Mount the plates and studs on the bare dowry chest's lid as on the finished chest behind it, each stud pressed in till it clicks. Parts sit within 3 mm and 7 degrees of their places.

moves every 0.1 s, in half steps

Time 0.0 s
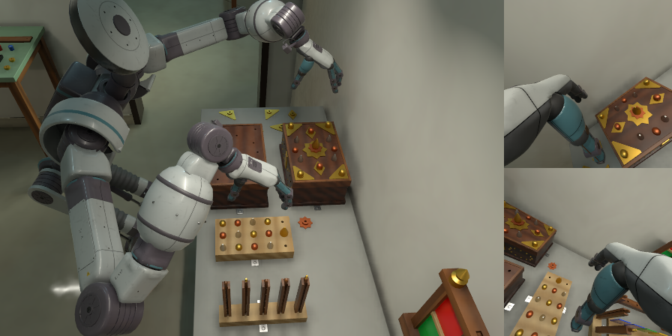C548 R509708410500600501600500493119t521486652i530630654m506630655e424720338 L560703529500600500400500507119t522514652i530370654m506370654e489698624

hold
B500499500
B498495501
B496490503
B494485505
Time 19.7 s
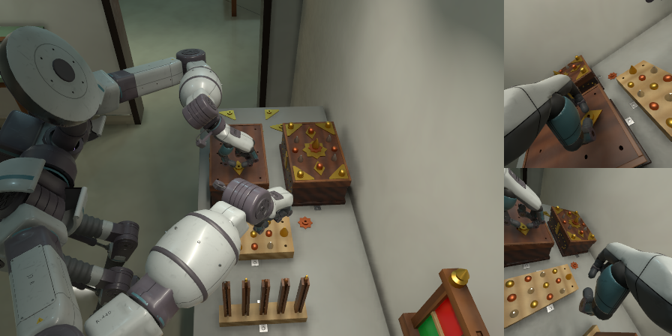C548 R518722401500600500574500568013t524534633i526582635m509554593e428670292 L495744472500600500400500494006t524461634i526426636m509444578e447719580

hold
hold
L500500500
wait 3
L500508500500502500500
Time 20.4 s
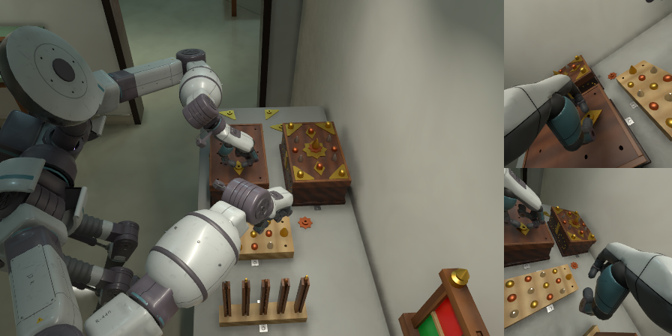C548 R518722401500600501574500568013t524534633i526582635m509554593e428670292 L495744472500600500400500494006t524461634i526426636m509444578e446719580

L500518500500506500500
L500522500
L500518500
L500512498
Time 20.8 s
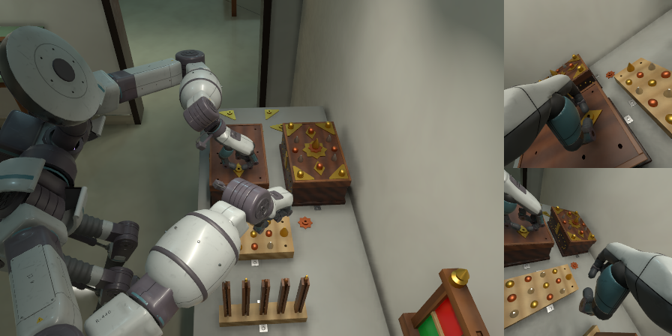C548 R518722401500600501574500568013t524534633i526582635m509554593e428670292 L495748472500600500400500497006t524461634i526426636m509444578e445721581

hold
hold
hold
hold
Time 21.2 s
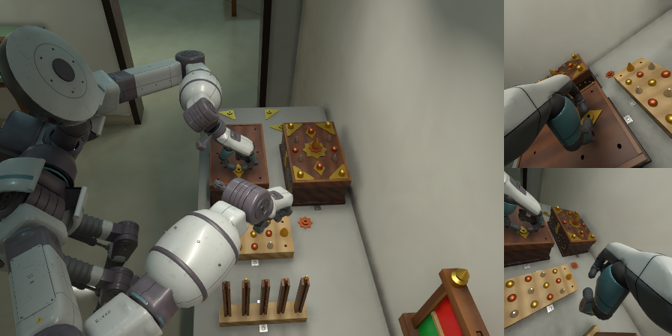C548 R518722401500600501574500568013t524534633i526582635m509554593e428670292 L495748472500600500400500497006t524462634i527426636m509444578e445722581

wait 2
Lt500493498i501507497
Lt500501500i500501500
Li500499500
L500500500
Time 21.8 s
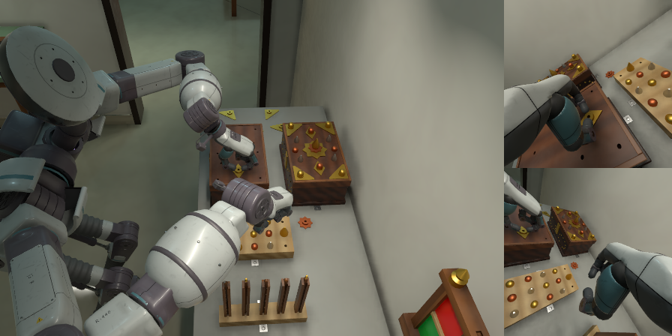C548 R518722401500600501574500568013t524534633i526582635m509554593e428670292 L495749472500600500400500497007t524463634i527426636m509444578e445722581

Lt500501500i500498500
Lt500502500i500497500m500500501
Lt500504500i499493500m500501506
Lt500505499i499492499m500501507
Lt500503499m500500507
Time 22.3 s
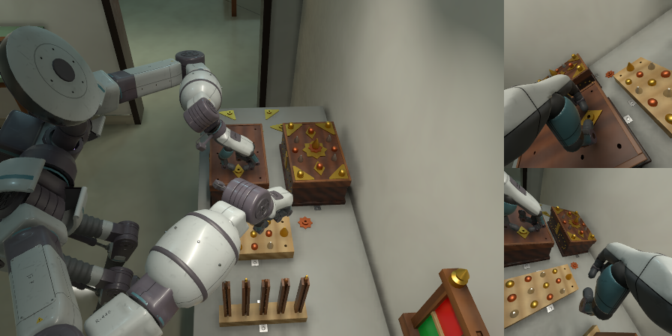C548 R518722401500600501574500568013t524534633i526582635m509554593e428670292 L495749472500600500400500497014t524466634i526419636m509445583e445722581

Lt500501500m500500508
Lm500500507
Lt500499500m500501506
L502490508
